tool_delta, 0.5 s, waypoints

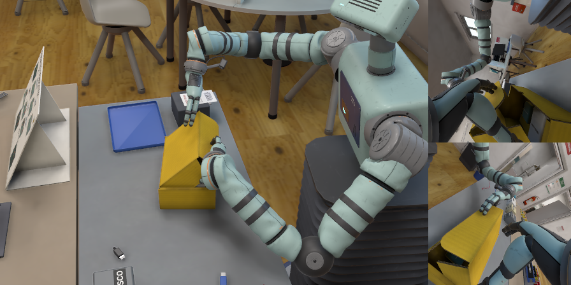R -65 824 1197, -19 98 -3, -6 -4 -100, 81, tips 13 -19 98, 18 97 99, 3 98 101. L -14 890 1056, -38 80 47, -31 37 -88, 81, tips 13 18 99, 18 -98 99, 3 -98 101. Base. Camera 1025, 0 61 79, 100 0 0

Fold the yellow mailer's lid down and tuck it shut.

R455557559557517537500t500500500i500500500m500500500 L504500493486496494500t500500500i500501500m501503501 B500500500
